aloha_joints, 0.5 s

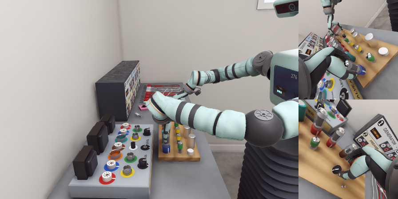R joints 49 57 -40 119 70 -105 99, 513 -215 79, 0 0 -100, 99 -12 0, 40, tips 13 13 105, 18 65 106, 4 66 106. L joints 78 34 -55 59 131 -90 -38, 587 69 88, 0 0 -100, 13 99 0, 39, tips 12 -13 105, 18 -65 106, 4 -65 105. Torso joints 222. Base. Camera 614 730 494, 5 -94 -35, -100 -4 -3
[1.369, 0.599, -0.966, 1.025, 2.295, -1.563, -0.669, 0.49, 0.012, -0.013, 0.105, 0.018, -0.065, 0.106, 0.004, -0.065, 0.105, 0.863, 1.000, -0.703, 2.078, 1.230, -1.832, 1.727, 0.50, 0.013, 0.013, 0.105, 0.018, 0.065, 0.106, 0.004, 0.066, 0.106, 0.222, 0.000, 0.000, 0.000]

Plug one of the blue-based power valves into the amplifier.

[1.370, 0.598, -0.966, 1.022, 2.296, -1.564, -0.669, 0.28, 0.012, -0.021, 0.105, 0.018, -0.055, 0.106, 0.004, -0.056, 0.105, 0.863, 1.000, -0.703, 2.078, 1.230, -1.832, 1.727, 0.50, 0.013, 0.013, 0.105, 0.018, 0.065, 0.106, 0.004, 0.066, 0.106, 0.222, 0.000, 0.000, 0.000]
